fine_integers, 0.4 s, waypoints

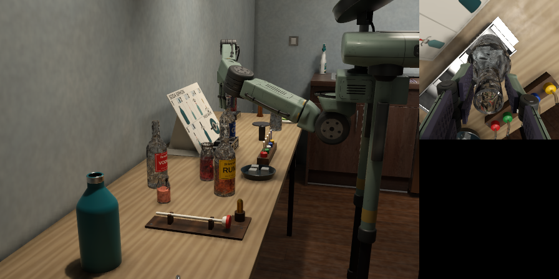R 670 -393 212, 0 0 -100, -70 -72 0, 38. Base. Camera 257 1450 558, 25 -93 -26, -97 -26 0
67004,-39298,21227,-29095,11840,-68,3828,0,0,0

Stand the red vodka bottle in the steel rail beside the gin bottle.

67088,-38054,27613,-29419,11130,-46,5030,7,-6,0
